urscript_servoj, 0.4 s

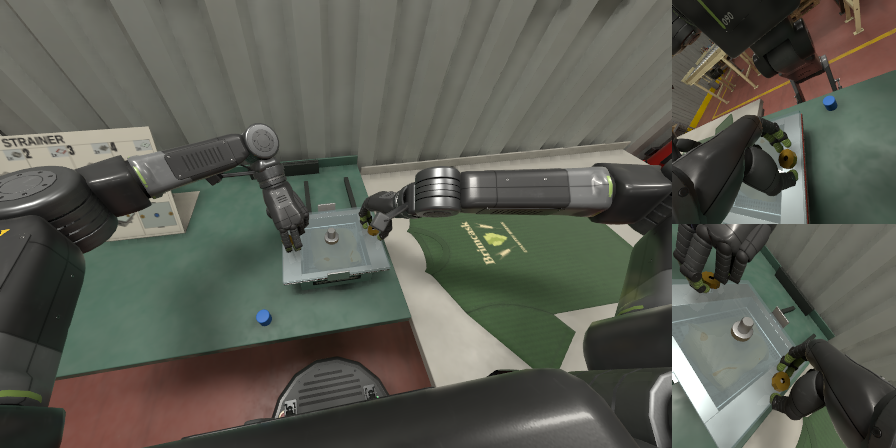R joints 95 59 -105 129 54 -58 58, 407 -166 107, -1 -1 -100, 91 41 -1, 33, tips 15 23 124, 24 72 126, 6 70 125, -10 42 59, -22 40 54. L joints 89 21 -95 77 126 -91 -101, 410 52 109, 0 1 -100, 92 40 1, 34, tips 15 -22 125, 24 -72 126, 6 -71 125, -10 -40 62, -22 -40 56. Torso joints 328. Base. Head -9 49. Camera 77 -14 555, 63 -10 -77, -16 -99 0
servoj([1.6667, 1.0255, -1.8274, 2.2587, 0.9390, -1.0077, 1.0194]) # right
rq_move(168) # right
set_thumb([0.015, 0.023, 0.124]) # right
set_index([0.024, 0.072, 0.126]) # right
set_middle([0.006, 0.070, 0.125]) # right
set_ring([-0.010, 0.042, 0.059]) # right
set_little([-0.022, 0.040, 0.054]) # right
servoj([1.5571, 0.3617, -1.6596, 1.3511, 2.1910, -1.5925, -1.7680]) # left
rq_move(164) # left
set_thumb([0.015, -0.022, 0.125]) # left
set_index([0.024, -0.072, 0.126]) # left
set_middle([0.006, -0.071, 0.125]) # left
set_ring([-0.010, -0.040, 0.062]) # left
set_little([-0.022, -0.040, 0.056]) # left
set_torso([0.328])
set_base([0.000, 0.000, 0.0000])
set_head([-0.1573, 0.8637])

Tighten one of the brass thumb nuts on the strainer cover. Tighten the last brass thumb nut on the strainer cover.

servoj([1.7134, 1.0619, -1.8826, 2.0654, 1.5660, -0.7189, -0.0727]) # right
rq_move(167) # right
set_index([0.024, 0.071, 0.126]) # right
set_middle([0.006, 0.071, 0.126]) # right
set_ring([-0.010, 0.039, 0.064]) # right
set_little([-0.021, 0.040, 0.057]) # right
servoj([1.5433, 0.5702, -1.6501, 1.5955, 2.1282, -1.1909, -1.2182]) # left
rq_move(163) # left
set_index([0.023, -0.071, 0.126]) # left
set_middle([0.006, -0.072, 0.125]) # left
set_ring([-0.010, -0.040, 0.064]) # left
set_little([-0.022, -0.040, 0.058]) # left
set_torso([0.331])
set_base([0.000, 0.000, -0.0001])
